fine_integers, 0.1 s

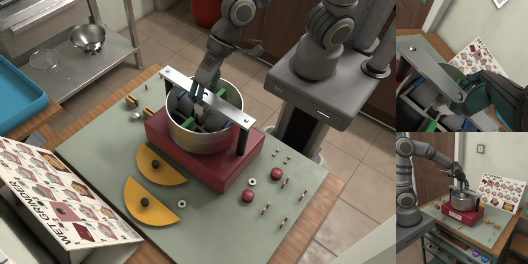R 455 -123 240, -1 -5 -100, 100 -5 0, 31, tips 13 18 104, 20 61 105, 5 62 105. Base. Camera 883 211 828, -45 -38 -81, -64 76 0
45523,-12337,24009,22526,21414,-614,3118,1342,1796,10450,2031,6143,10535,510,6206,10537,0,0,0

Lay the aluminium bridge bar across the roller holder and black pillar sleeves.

45438,-14042,24035,22520,21394,-622,1670,1401,3354,10106,1951,5493,10396,472,5366,10304,0,0,-1
